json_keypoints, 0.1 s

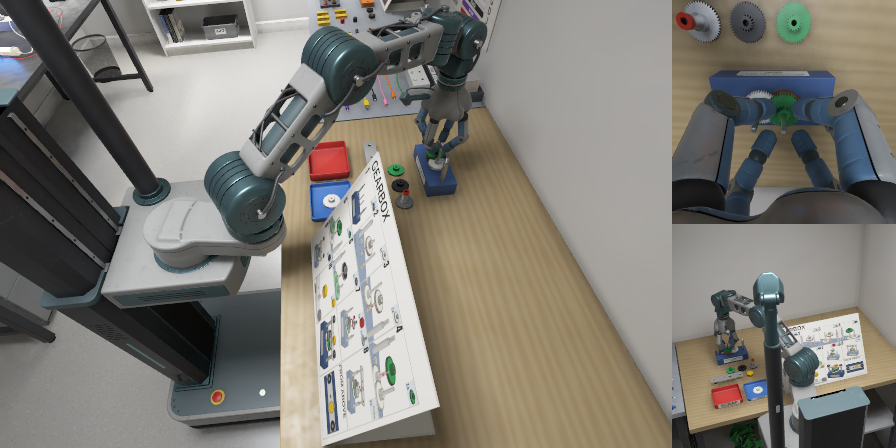R 658 217 950, 0 0 -100, 70 71 0, 31, tips 0 -25 158, 25 0 158, 0 25 157, -25 0 157. Base. Camera 372 -467 1553, 1 61 -80, 99 -9 -5
{"arm": {"points": [658.1, 217.1, 1069.9, 639.8, 198.6, 950.0, 676.0, 235.0, 949.9], "thumb": [0.0, -25.2, 157.8], "index": [25.1, 0.0, 157.6], "middle": [0.0, 25.0, 157.3], "ring": [-24.9, 0.0, 157.1]}, "base": [0.0, 0.0, 0.000]}

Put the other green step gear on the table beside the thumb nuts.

{"arm": {"points": [658.0, 217.1, 1052.8, 640.0, 198.8, 932.8, 675.9, 235.0, 932.8], "thumb": [0.0, -24.9, 157.0], "index": [24.8, 0.0, 157.5], "middle": [0.0, 24.6, 157.3], "ring": [-25.0, 0.0, 157.6]}, "base": [0.1, 0.0, 0.000]}
